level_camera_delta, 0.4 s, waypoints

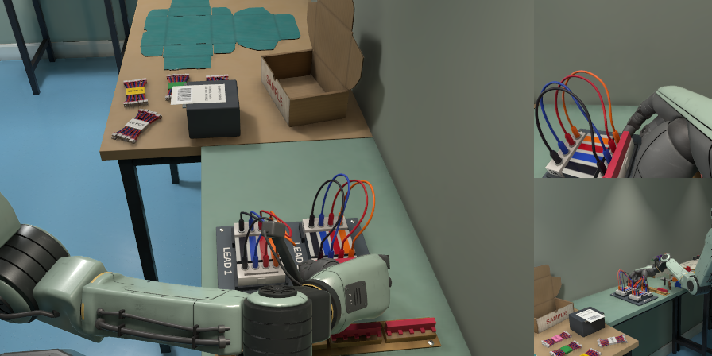R 110 591 510, -11 66 74, 99 0 14, 41, tips 24 17 146, 21 98 146, 8 55 76, -14 52 68. Base. Camera 633, 0 64 77, 100 -1 0

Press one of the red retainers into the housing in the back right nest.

R499503503498501502485t499517498i501483498m500499501r500500500 B500500500
